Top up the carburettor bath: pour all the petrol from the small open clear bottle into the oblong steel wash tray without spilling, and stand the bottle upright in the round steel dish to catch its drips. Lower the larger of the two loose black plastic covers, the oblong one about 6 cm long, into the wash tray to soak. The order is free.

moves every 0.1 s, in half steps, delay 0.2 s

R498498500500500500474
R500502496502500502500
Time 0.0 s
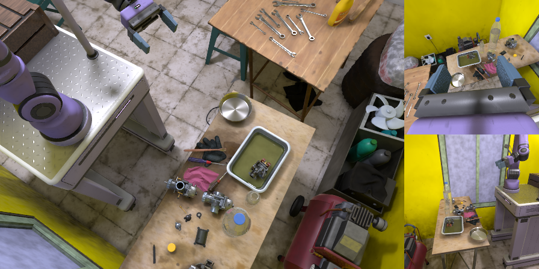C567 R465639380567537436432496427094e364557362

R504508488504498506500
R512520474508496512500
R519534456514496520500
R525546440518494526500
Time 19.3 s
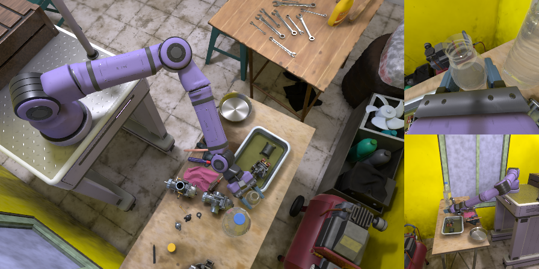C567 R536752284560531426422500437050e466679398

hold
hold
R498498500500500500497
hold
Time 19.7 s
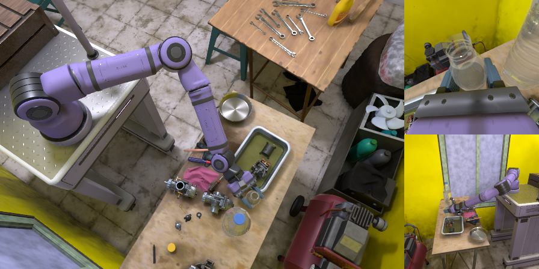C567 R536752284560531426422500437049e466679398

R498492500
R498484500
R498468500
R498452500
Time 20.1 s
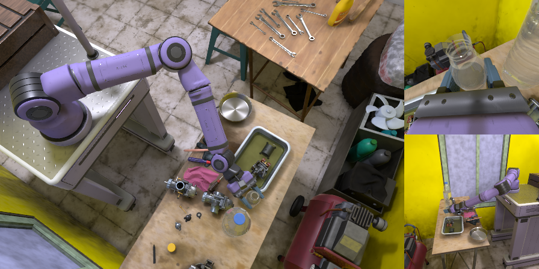C567 R536751284560531426422500437049e466678398

R500438508500498500500e498440502
R504432520500496498500e494428506
R509434540502492496500
R515444564506488496500
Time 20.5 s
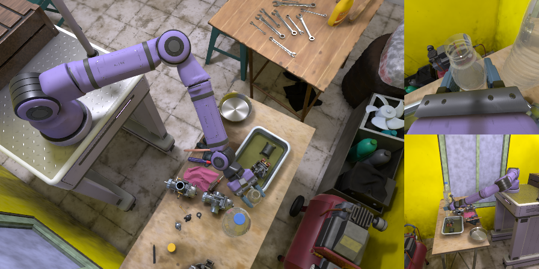C567 R537741285561531427423500436049e465666399

R521458582510486492500
R522478590516488486500
R524498594524490484500e484454516
R524508592528492482500e488460506
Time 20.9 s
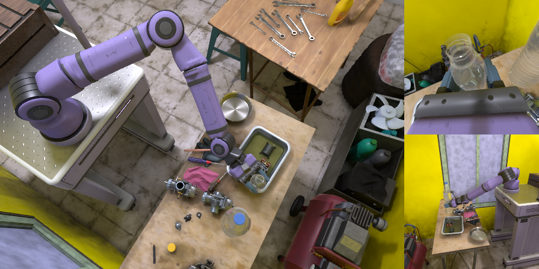C567 R541731300569532435429508430049e461652405

R526514592530494481500e490466502
R526516592530494481500e492474502
R524514592530494481500e494478500
R524512592528494480500e494482500
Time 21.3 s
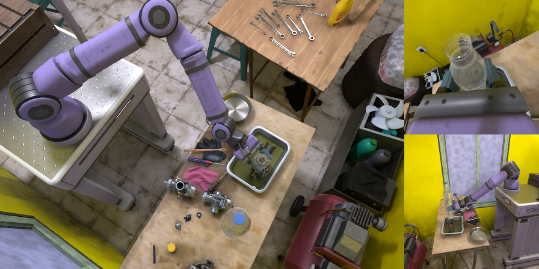C567 R547733321576535445436532431049e458644407

R524512590528492480500e496488500
R523514586528492480500e498494500
R521512578526494482500e500498498
R517508564522496486500
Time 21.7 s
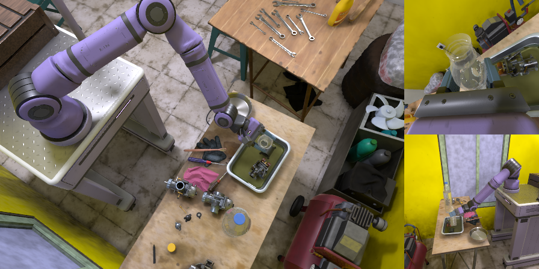C567 R552737341584534457446556437049e457642407

R511504548516496490500
R505502530510496494500
R502500516506498496500
R500498504
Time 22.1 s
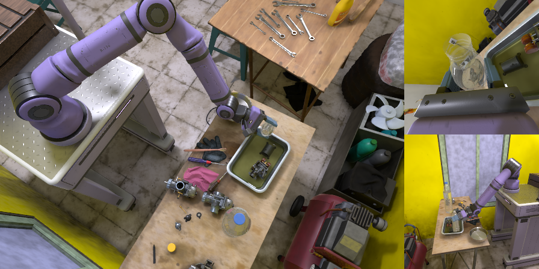C567 R556739354588532465453569445049e457642407

hold
R498496500
hold
hold
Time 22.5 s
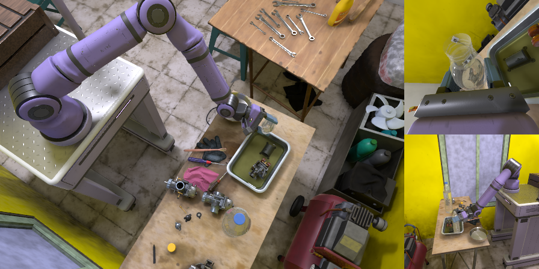C567 R556739355588531465454571446049e457642407

hold
R496496498
hold
hold
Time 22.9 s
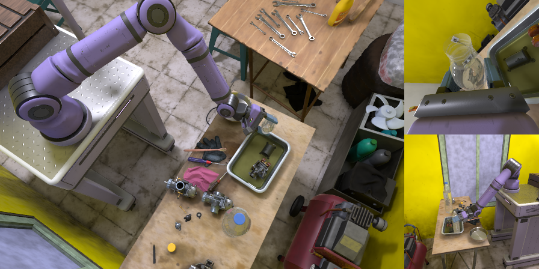C567 R556739355588531465454571446049e457642407

hold
R498498500502500498500
R500500502506502496500
R502504504512504494500
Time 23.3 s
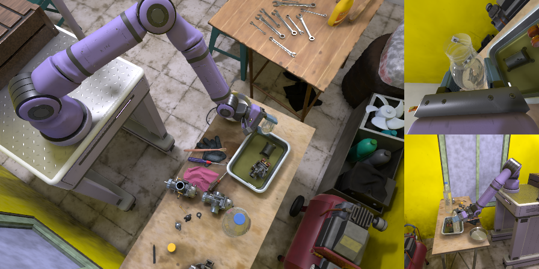C567 R556739355589531465454571446049e457642407

R502506506518506494500
R504508506522508492500
R506510506526508488500
R506512506526508488500
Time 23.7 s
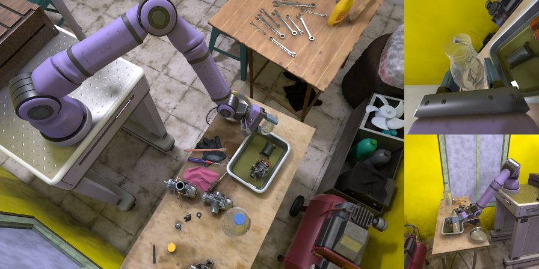C567 R557741356588531465455578456049e458642405

R506512504526510488500
R506512506526510490500
R504512504524508492500
R502510502520506492500
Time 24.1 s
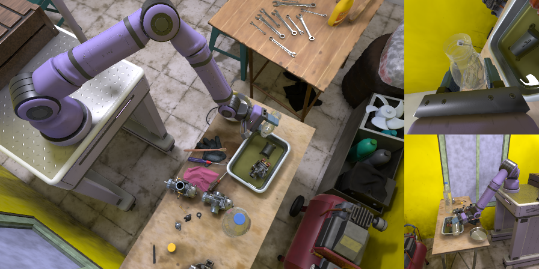C567 R559744357589531465460588475049e461643400

R502508502516504492500
R502506500514504494500
R500504500512504494500
R500502502510504494500
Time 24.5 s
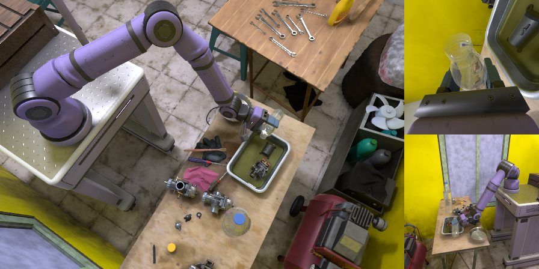C567 R560747357589531466464593490049e462644397

R500502502510504496500
R500500500512504496500
R500500498512504496500
R500498498510502496500
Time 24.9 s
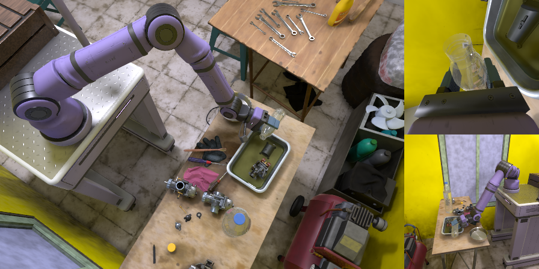C567 R560748358589531465467594499049e463644395

R500498500510502496500
R500498500510504494500
R500496500510504494500
R500496500510504496500
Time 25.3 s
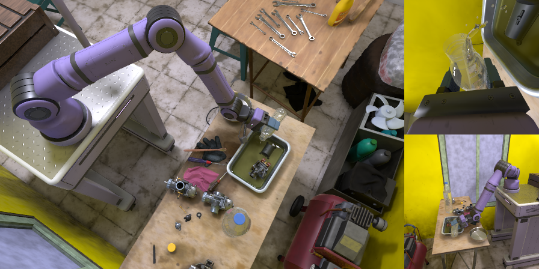C567 R561748358589531466469595508049e464644392

R500496498510504496500e504496482
R500496500512504496500
R500496498512504494500
R500496500510502494500
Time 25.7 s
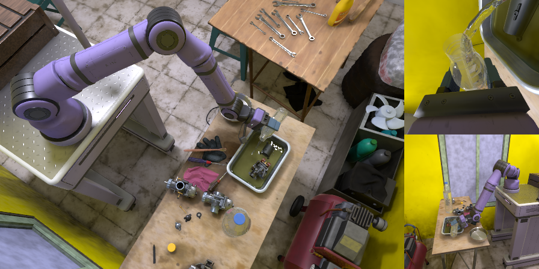C567 R561748357588531465473595516049e465643389

R500496498510502496500
R500494498510504496500
R498496498510504496500
R498496498510504496500
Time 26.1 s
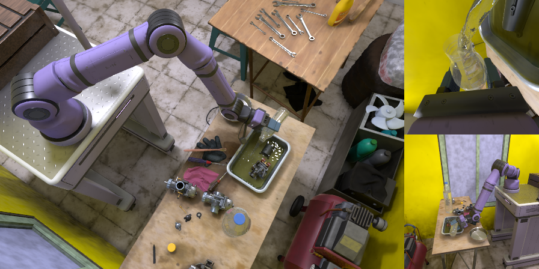C567 R562748357589531466476594524049e465643387

R500496498510504494500
R500496498510504494500
R498498496512504496500
R498496498512502496500
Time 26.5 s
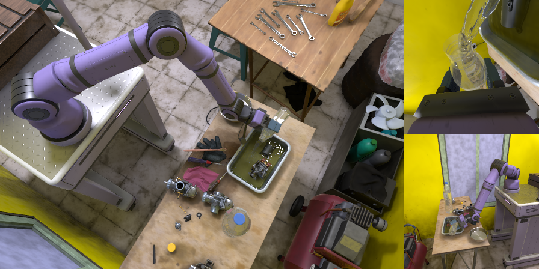C567 R562748357589531465481593532049e466642385

R498496498510502496500
R500494496510504496500
R500494496510504496500
R498492498512504494500
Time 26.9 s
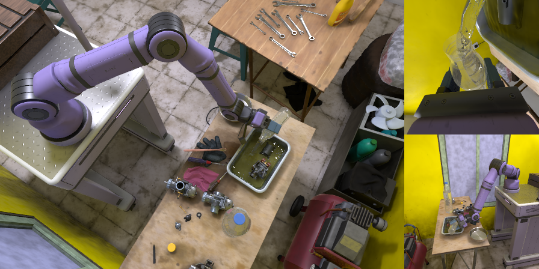C567 R562748356589531466484590540049e466641382

R498490498514504494500
R500486496514506494500
R500484494514506494500
R498484494516506492500
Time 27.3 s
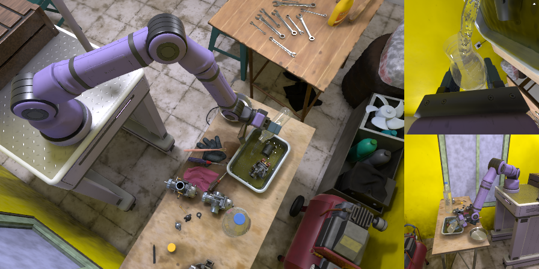C567 R562746355589531466489586549049e466640379

R498484492518506492500
R498484492518506492500
R498484492520506492497
R498486492520506492500
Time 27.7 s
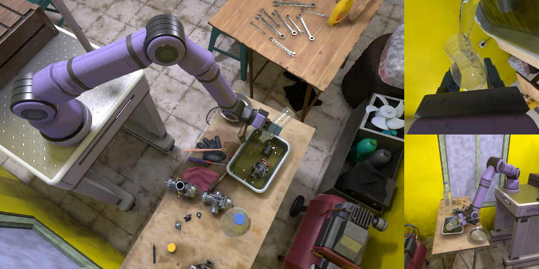C567 R563743354589531465496580560049e466637375

R498486490520506492500
R498488492518506492500
R498488492516506494500
R498490494512504496500
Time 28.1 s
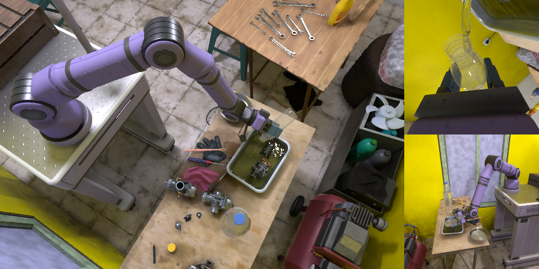C567 R563741352589531466503570571048e466634370

R498492496508502496500
hold
hold
hold
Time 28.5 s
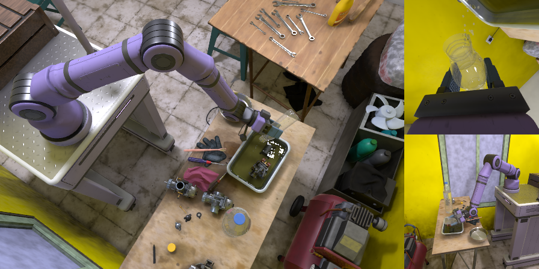C567 R563740351589531466507564577048e466633368

hold
hold
hold
hold
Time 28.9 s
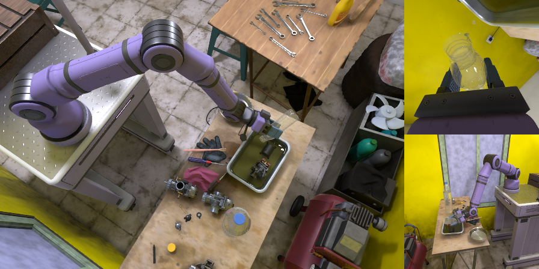C567 R563740351589531466507564577048e466633368

hold
hold
R498500502496500500500
R498502504492498504500
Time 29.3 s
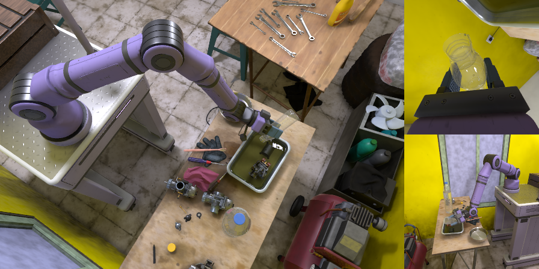C567 R563739351589531466507564577048e466633368

R498506508484494508500
R498510510476492510500
R498516514470490511500
R498518514468490511500e503522530
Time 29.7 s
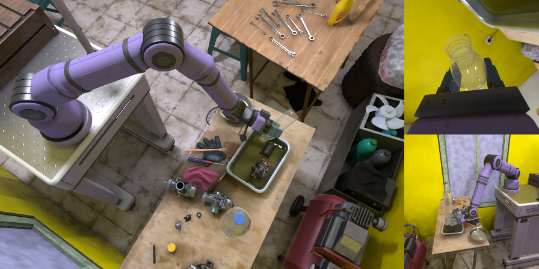C567 R563741352589531466502571571048e466635372

R496520514468488511500e503524530
R496520512468488511500e501524534
R496516512468490513500
R496508510468490513500
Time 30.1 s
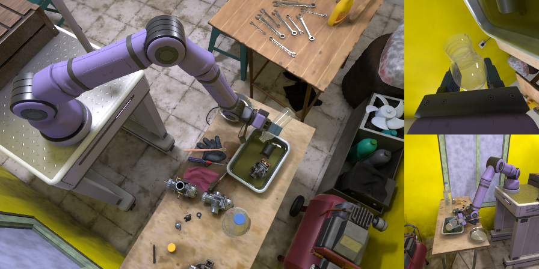C567 R562746355589531466490585551048e466640379

R494504508468488511500
R492502506468488511500
R492500506466490513500
R492496504468490513500
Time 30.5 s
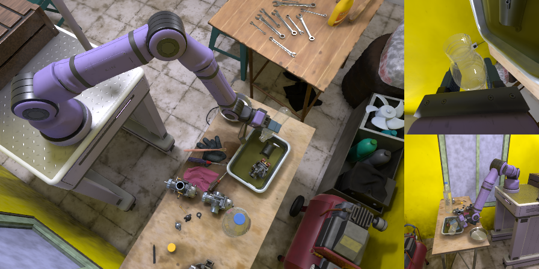C567 R562748357589531466478594528048e465643387

R492494502468488513500
R492490500468488511500
R488486504468488509500
R486482508468486507500
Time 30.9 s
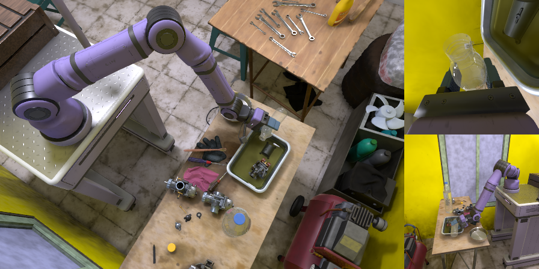C567 R561748358589531466467594501048e463644394

R484482514470482505500
R480484522470480503500
R478484526472478502500
R476486528472476502500
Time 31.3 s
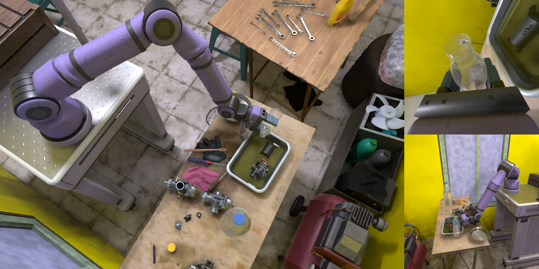C567 R558745360591528470464590475048e460643402

R478486526470476499500
R478486526472478500500
R478486526472478502500e488496522
R476486528470476501500
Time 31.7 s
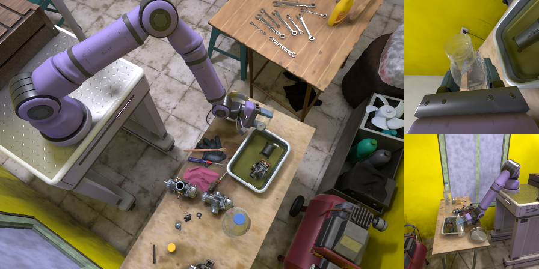C567 R553742366595523481470581450048e457643408

R476486526470476501500
R478488526472478502500
R478486528472478502500
R476486526472476502500
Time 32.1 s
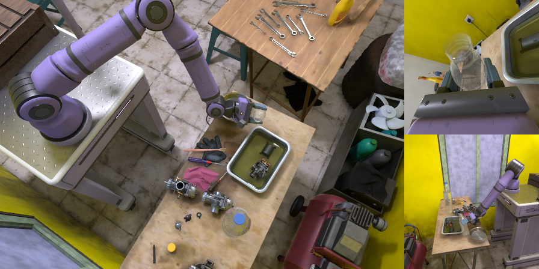C567 R548740371597522493480567428048e454643414

R476486526472476500500
R476488526472478500500
R476488528472478502500
R478488526472478502500
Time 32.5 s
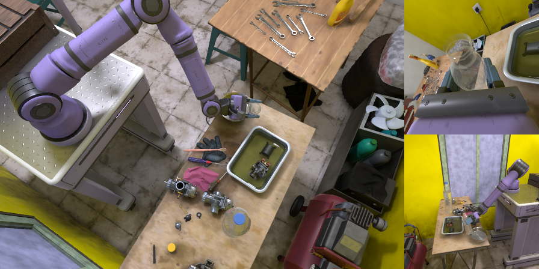C567 R543738377597522505493550413048e450643421

R476490526472476502500
R474492528470476501500
R472494530470478499500
R469498533470480499500
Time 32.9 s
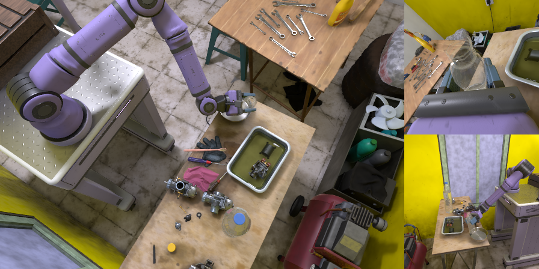C567 R538736383595526517509529405048e445644427

R465506535472482498500
R465512535476484498500
R472516530482490498500
R480512520488496498500
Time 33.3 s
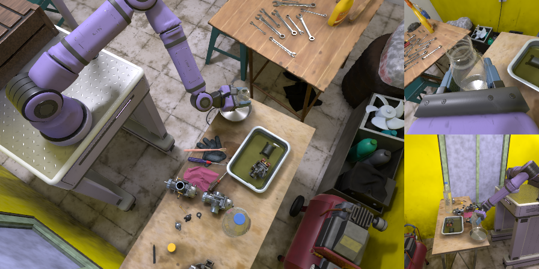C567 R531737391592530525524508403048e439648436

R486506510494498498500
R494500502
hold
hold
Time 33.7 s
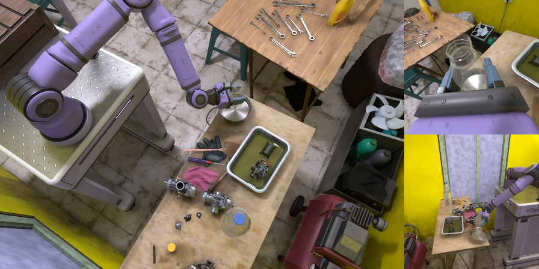C567 R528739394592531526527500404048e436650439

hold
R498502500
R498506500
R498508500
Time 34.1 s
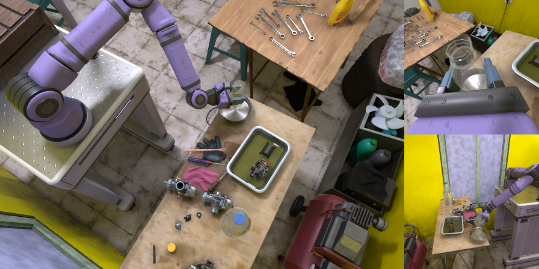C567 R528740394592531526527500404048e436651439

R498508500
R498508500
R498508500
R496508500
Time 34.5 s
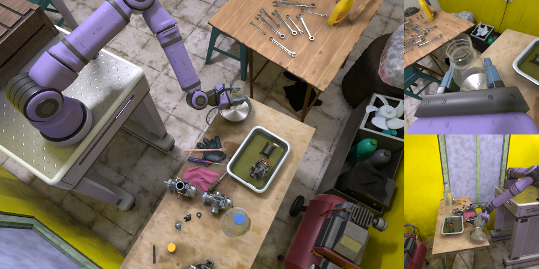C567 R528742394592531526527500404048e437653439

R496508500
R498508500
R498508500
R498508500
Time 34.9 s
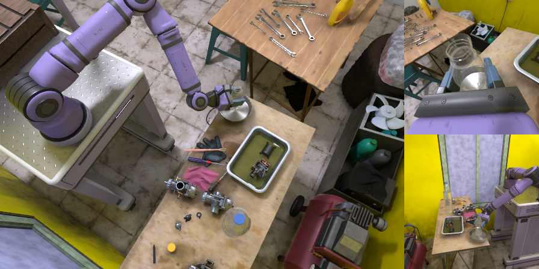C567 R528744394591531526527500404048e437655439

R498508500
R498508500
R498508500
R498510500
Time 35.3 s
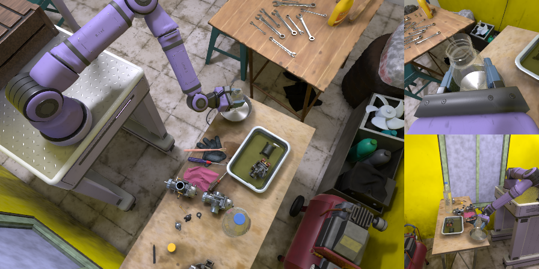C567 R528747394592531526527500404048e438657439

R496510500
R498496500
hold
hold
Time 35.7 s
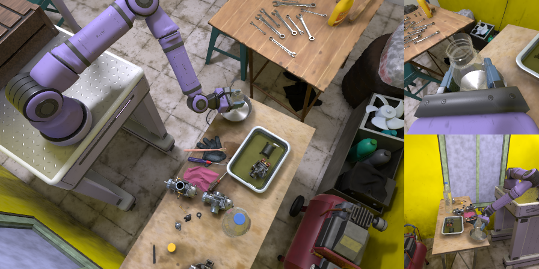C567 R528748394592531526527500404048e438658439

R496498500
hold
hold
R498496500500500500532
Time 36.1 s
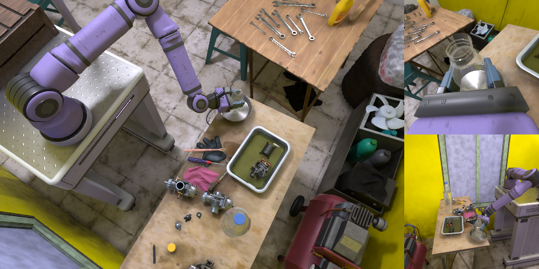C567 R528748394592531526527500404048e438658439

hold
hold
hold
R496498500
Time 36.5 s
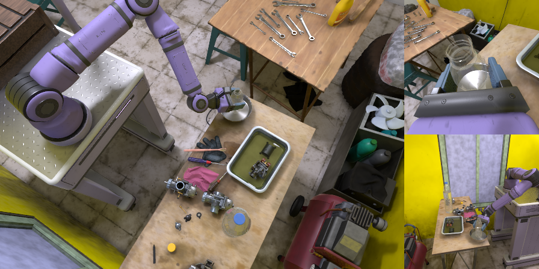C567 R528748394591531526527500404080e438658439

R488494496
R476486494
R456474489
R436466483
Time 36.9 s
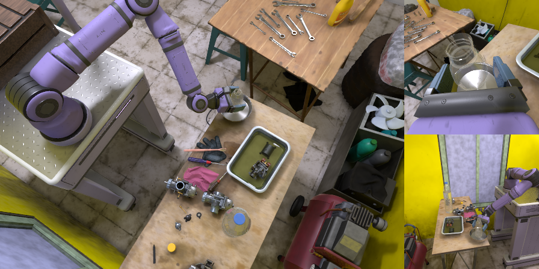C567 R527748394591531526527500404080e437657440

R428462481
R428462481
R440470485
R460478489
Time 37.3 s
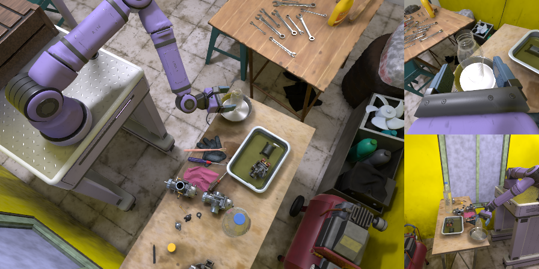C567 R515742391591531526527500404080e434652442

R480488494
hold
hold
hold
